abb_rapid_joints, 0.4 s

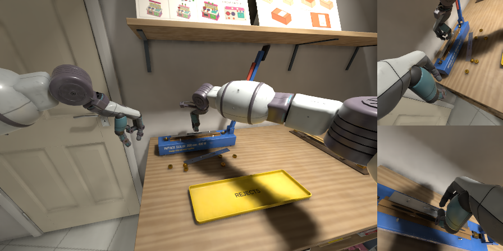R joints 133 13 -95 75 71 -64 49, 910 143 102, -2 -1 -100, 95 32 -2, 0, tips 24 45 133, 27 72 135, 8 54 93. L joints -22 99 73 127 84 -67 33, 627 341 179, 0 0 -100, -96 27 0, 14, tips 21 -34 153, 23 -83 154, 8 -54 93. Torso joints 289. Base. Head 14 26. Camera 265 22 449, 87 22 -44, 24 -97 0
T_ROB_R: MoveAbsJ [132.8,12.8,-94.6,74.5,71.1,-63.7,49.2], vmax, fine, tool0;
T_ROB_R: g_MoveTo 0.0;
T_ROB_R: Set_thumb [23.9,44.5,133.0];
T_ROB_R: Set_index [27.1,72.3,135.2];
T_ROB_R: Set_middle [8.5,54.0,92.7];
T_ROB_L: MoveAbsJ [-21.6,98.6,72.7,126.7,83.9,-67.0,32.6], vmax, fine, tool0;
T_ROB_L: g_MoveTo 13.9;
T_ROB_L: Set_thumb [21.3,-34.2,153.2];
T_ROB_L: Set_index [23.2,-82.8,154.4];
T_ROB_L: Set_middle [8.4,-54.2,92.6];
Set_torso [288.7];
Set_base [0.0,0.0,0.0];
Set_head [13.9,25.9];

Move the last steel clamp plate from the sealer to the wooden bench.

T_ROB_R: MoveAbsJ [132.5,12.8,-94.7,74.7,70.6,-63.3,49.5], vmax, fine, tool0;
T_ROB_R: Set_thumb [24.0,44.9,132.9];
T_ROB_R: Set_index [26.8,72.0,135.1];
T_ROB_R: Set_middle [8.4,54.1,92.6];
T_ROB_L: Set_thumb [21.5,-34.5,153.2];
T_ROB_L: Set_index [23.1,-82.6,154.3];
T_ROB_L: Set_middle [8.3,-54.3,92.9];
